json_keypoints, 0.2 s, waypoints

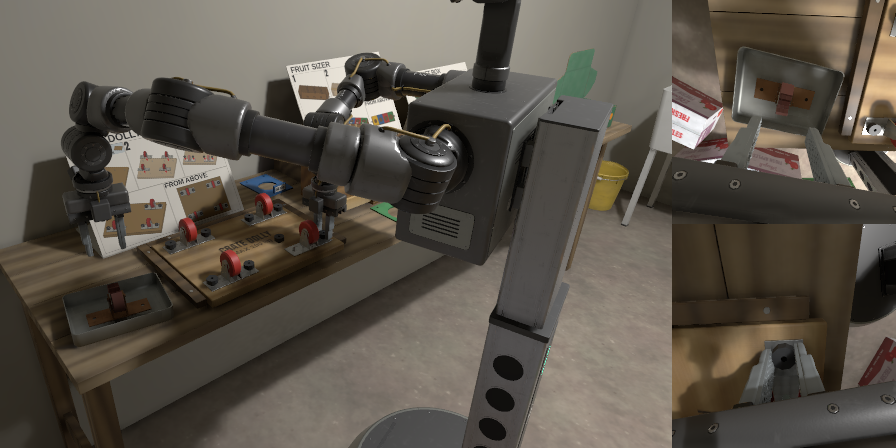R 431 -51 43, 0 0 -100, -99 11 0, 24. L 642 441 174, 0 0 -100, -47 -88 0, 52. Base. Camera -216 1004 751, 44 -76 -48, -85 -52 4
{"right": {"points": [430.6, -51.1, 162.7, 452.6, -53.6, 42.7, 408.7, -48.8, 42.7]}, "left": {"points": [642.2, 440.3, 293.9, 625.4, 408.9, 173.8, 658.8, 472.1, 173.9]}, "base": [0.0, 0.0, 0.000]}

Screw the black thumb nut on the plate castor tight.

{"right": {"points": [430.4, -50.7, 162.2, 455.8, -54.0, 42.2, 405.0, -47.4, 42.2]}, "left": {"points": [642.5, 441.0, 293.8, 625.8, 408.7, 173.9, 658.5, 472.4, 173.6]}, "base": [-0.4, 0.0, 0.000]}
